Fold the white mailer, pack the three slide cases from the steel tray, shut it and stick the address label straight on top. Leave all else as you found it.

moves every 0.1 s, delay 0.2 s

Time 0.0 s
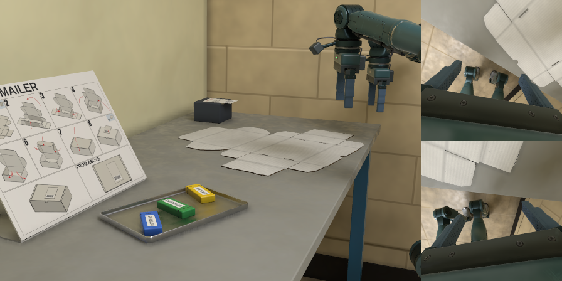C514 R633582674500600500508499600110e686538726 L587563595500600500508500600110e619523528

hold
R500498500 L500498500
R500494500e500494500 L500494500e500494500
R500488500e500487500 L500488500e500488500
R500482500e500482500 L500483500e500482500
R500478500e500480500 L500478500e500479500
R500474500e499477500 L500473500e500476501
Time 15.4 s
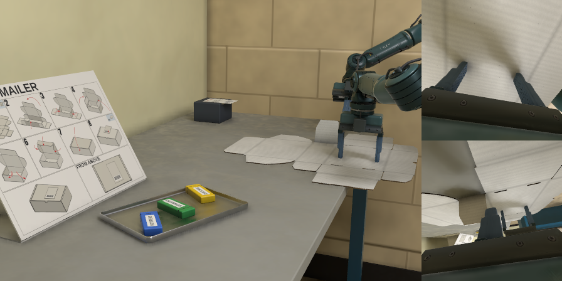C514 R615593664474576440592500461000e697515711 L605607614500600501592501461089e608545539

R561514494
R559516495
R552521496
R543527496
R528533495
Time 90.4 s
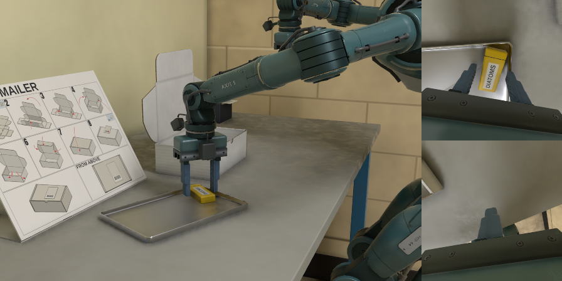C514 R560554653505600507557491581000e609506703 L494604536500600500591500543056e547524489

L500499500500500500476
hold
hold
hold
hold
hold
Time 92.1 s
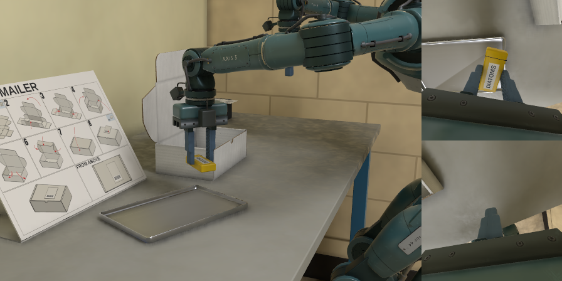C514 R560554653505600507557491581000e609506703 L494586536501600500591499542035e549519486

L517457548500488501500e487487515
L516460549500488500500e484487520
L515466551500487499500
L513471555500486499500
L510480559500485500500
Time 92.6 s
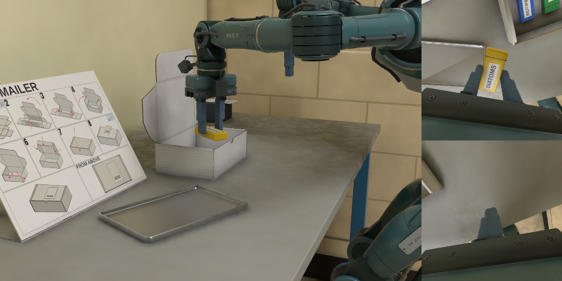C514 R560554653505600507557491581000e609507703 L501568557500600500581500558035e542513495

L506489561500484500500
L503499563501483500500e482497550
L499509562501484500500
L496519559501485500500
L493528556500486500500
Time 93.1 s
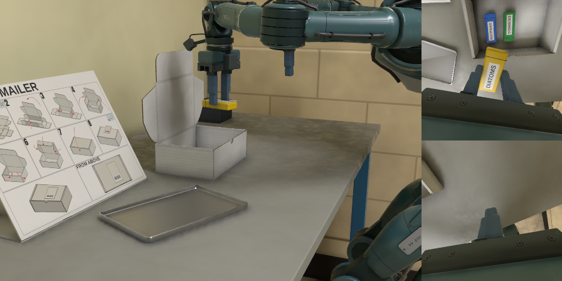C514 R560554653505600507557491581000e609507703 L506562588500600500561500579035e532511521

L491534551500487501500
L491539543500489501500
L494546526501493501500e504521529
L497551510e504522513
L499552500e503523507
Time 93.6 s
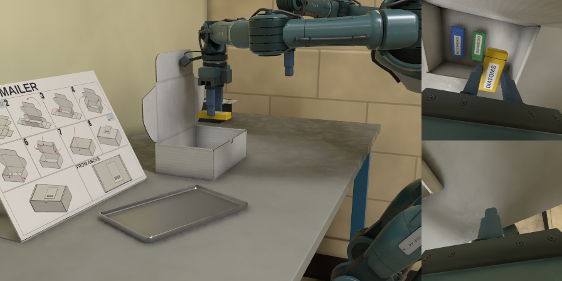C514 R560554653505600507557491581000e609506703 L503578615501600499541500591035e531520547

L499550499
L500539500
L500527499
L500514499
hold
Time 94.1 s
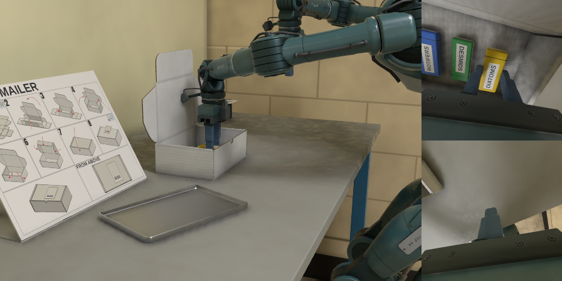C514 R560554653505600507557491581000e609506703 L502602616500600500540500591035e534531550

hold
L500502499500500500511
L500498499
L502479499
L504457498
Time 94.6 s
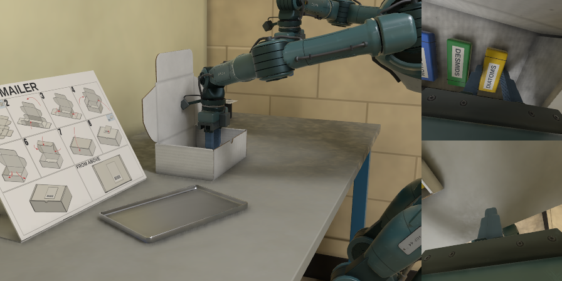C514 R560554653505600507557491581000e609506703 L503605616500600500541500591044e534531550

L505448497e493473487
L504449494500500500479e494472487
L499455481500500502500
L494462466502500504500
L490472453503500505500
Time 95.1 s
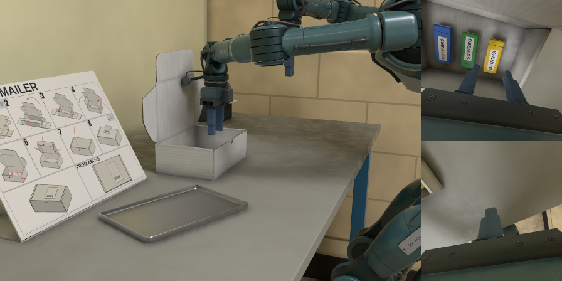C514 R560554653505600507557491581000e609507703 L504582614499600501541500591037e531519541

L488481447503500506500
L487495444502500507500e510495444
L487508444502500507500e514500447
L488520447503500507500e518506450
L490526452503500506500
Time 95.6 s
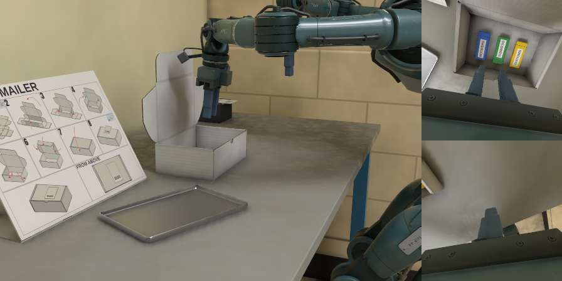C514 R560553653505600507557491581000e609506703 L498572588488599505541500591026e534515512

L494519471
L498508490
hold
hold
L496514501
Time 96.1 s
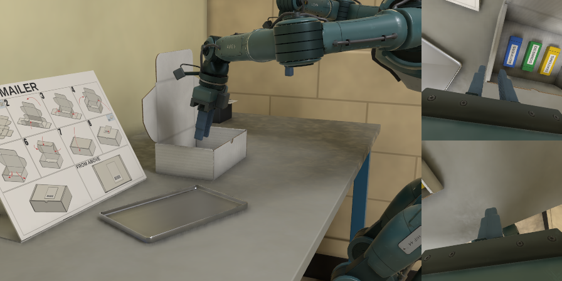C514 R560554653505600507557491581000e609506703 L494581572481598509541499591026e539518500

L492527503
L492533504
L494529503
L497518501
hold
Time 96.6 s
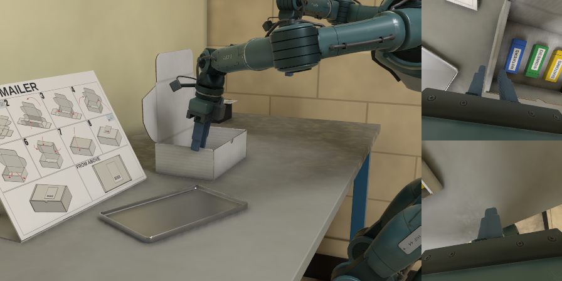C514 R560554653505600507557491581000e609506703 L491593573482598509541500591026e538523504

hold
L500500501500500500475
hold
L500500500
hold
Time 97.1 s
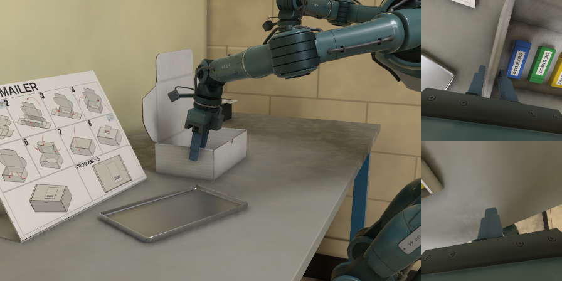C514 R560554653505600507557491581000e609506703 L491594573481598509541500591017e538524505

hold
hold
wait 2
R502498507496516501540 L509492506
R505496513492532502540 L520485512
R506495517490538502540 L532487521e498492501
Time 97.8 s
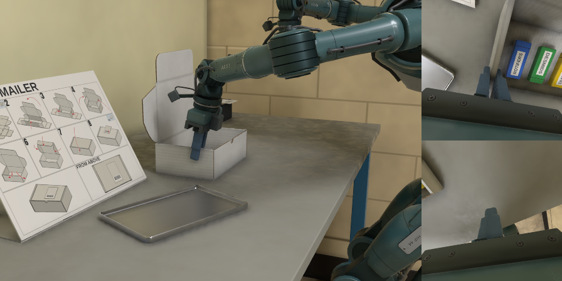C514 R560553654505600505564493577000e610506704 L492594574482598508540500592009e538524504

R505495517490538502540 L541494525e497497505
R504496516490538502540 L545498527e496501509
R504496516490539502535 L546499528
R504496515489538499500 L546499528
R502496515488537496500 L546500527
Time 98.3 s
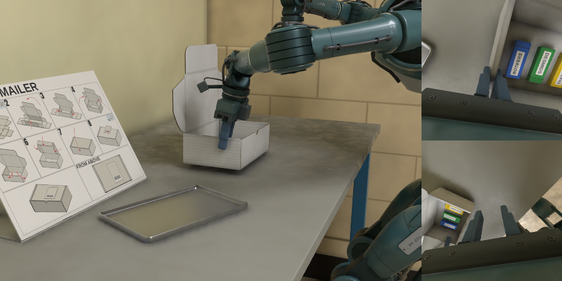C514 R563551663497599486599505516043e626509712 L513590586481598508540501592009e536523508

R502498514487537494500 L544501527
R502499514487537493500 L540503524
R501499514486536493500e524500506 L525508515
R499499513486536493500e521501505 L509512506
R499500512486535491500e520504504 L501510501
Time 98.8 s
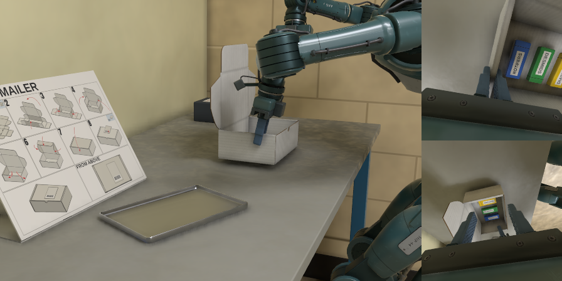C514 R564550671489593465582489444060e638511716 L534593598481598507541501591009e533527520

R499501511485534488500e516505504
R499501512484533486500e513503503
R498502511483533485500
R497503510483533485500
R496504510483532485500
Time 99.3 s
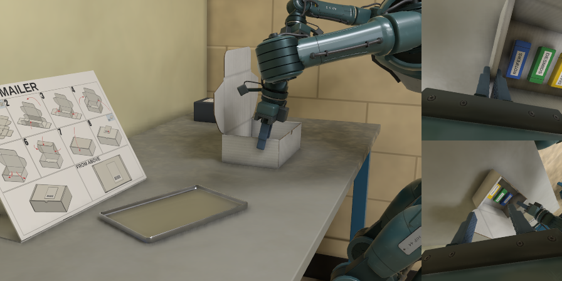C514 R563550677483585450536458416060e646513717 L534594598481598509540500591009e533528520

R496504510483530484500
R496504510482529482500
R495505509481528480500
R495506508480527478500
R494506508479526478500
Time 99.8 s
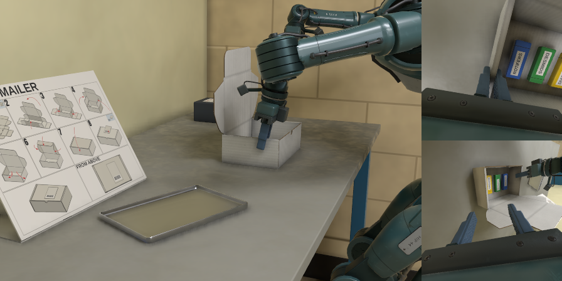C514 R561553682475572436473431433060e650516718 L534594598481598509541500591009e533528520

R493507508480525478500
R492508507480524477500
R492509506479523476500
R492509506479521475500e493503499
R491510506478519473500
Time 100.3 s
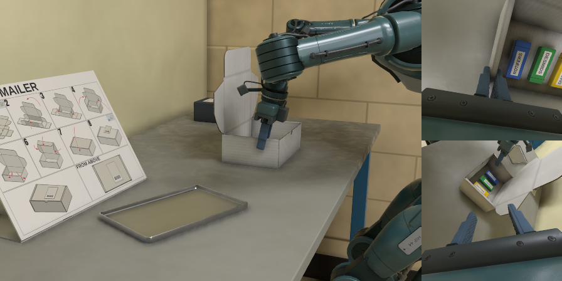C514 R558557686469557424424437485060e649519717 L534594598481598509541500591009e533528520

R490509506478518473500
R489511505477517473500
R485511505478516474500
R480510506481515477500
R470510505489509486500
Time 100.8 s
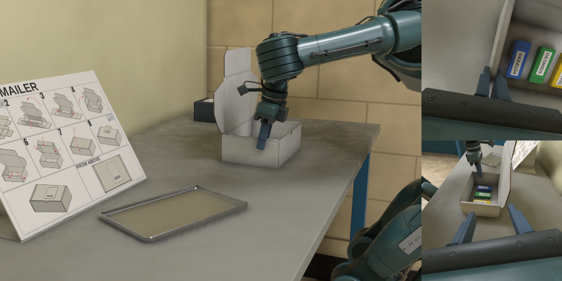C514 R552562689465538415406485532060e642523716 L534594598481598509541500591009e534528520

R461509505496503495500
R457508504
R458507504
R469504503
R485501501
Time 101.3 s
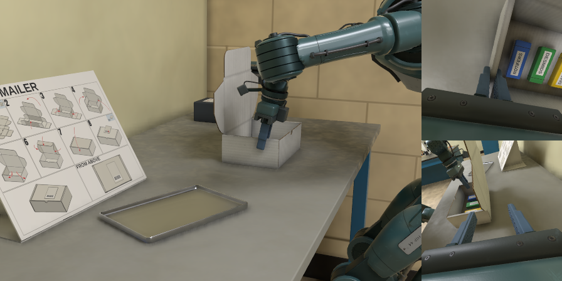C514 R533567692463534414408501540060e618529707 L534594598481598509541500591009e534528520

R497500501
hold
hold
hold
hold
